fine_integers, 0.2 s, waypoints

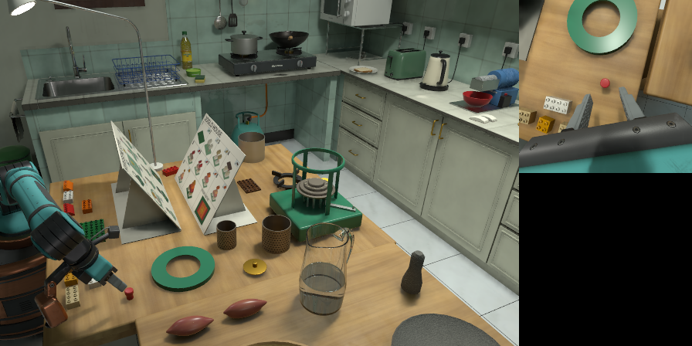R 973 -505 83, 17 42 -89, 92 -39 0, 48. Base. Camera 1552 -1148 811, -26 85 -47, 95 30 1
97273,-50480,8285,-23560,-15593,-5615,4838,0,0,0

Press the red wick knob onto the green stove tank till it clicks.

97428,-50287,7816,-23557,-15593,-5602,4838,5,-2,0
